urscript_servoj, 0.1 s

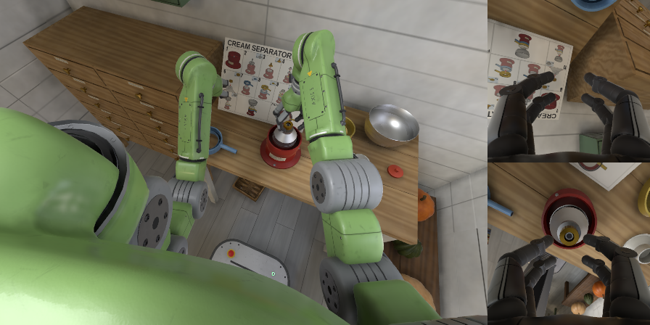R joints -28 26 70 14 125 141 -150, 558 54 201, 0 0 -100, 54 -84 0, 42, tips 18 -29 146, 18 29 147, -18 28 146, -18 -28 146. L joints 15 -15 64 83 33 -114 -47, 575 357 223, 59 25 -77, -39 92 0, 43, tips 18 29 146, 18 -29 146, -18 -29 147, -18 29 146. Torso joints 657. Base. Camera 94 27 726, 44 19 -88, 40 -92 0
servoj([-0.4849, 0.4594, 1.2136, 0.2406, 2.1843, 2.4642, -2.6173]) # right
rq_move(169) # right
set_thumb([0.018, -0.029, 0.146]) # right
set_index([0.018, 0.029, 0.147]) # right
set_middle([-0.018, 0.028, 0.146]) # right
set_ring([-0.018, -0.028, 0.146]) # right
servoj([0.2695, -0.2568, 1.1144, 1.4555, 0.5676, -1.9823, -0.8165]) # left
rq_move(169) # left
set_thumb([0.018, 0.029, 0.146]) # left
set_index([0.018, -0.029, 0.146]) # left
set_middle([-0.018, -0.029, 0.147]) # left
set_ring([-0.018, 0.029, 0.146]) # left
set_torso([0.657])
set_base([0.000, 0.000, 0.0000])

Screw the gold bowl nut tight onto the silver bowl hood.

servoj([-0.4820, 0.4556, 1.2192, 0.2397, 2.1832, 2.4656, -2.6202]) # right
rq_move(170) # right
set_thumb([0.018, -0.030, 0.146]) # right
set_index([0.018, 0.029, 0.146]) # right
set_middle([-0.018, 0.029, 0.146]) # right
set_ring([-0.018, -0.029, 0.146]) # right
servoj([0.2670, -0.2592, 1.1154, 1.4574, 0.5664, -1.9832, -0.8141]) # left
set_index([0.018, -0.030, 0.146]) # left
set_middle([-0.018, -0.028, 0.146]) # left
set_ring([-0.018, 0.028, 0.146]) # left
set_base([0.000, 0.000, 0.0002])
